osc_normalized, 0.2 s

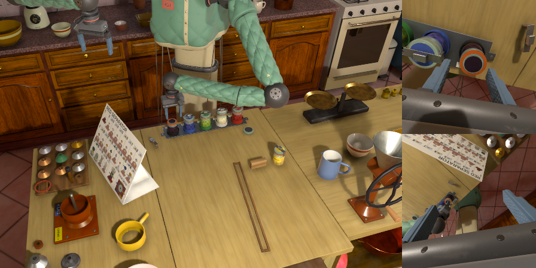R 613 -193 577, 0 0 -100, 0 -100 0, 110. L 389 34 120, 0 0 -100, 55 -83 0, 61. Base. Camera 1822 591 1297, -73 -21 -65, -27 96 0

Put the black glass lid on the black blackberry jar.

[0.003, -0.002, -0.001, 0.000, 0.000, 0.000, -1.00, -0.081, 0.251, 0.081, 0.002, 0.001, 0.172, -0.28, 0.000, 0.000, 0.000]
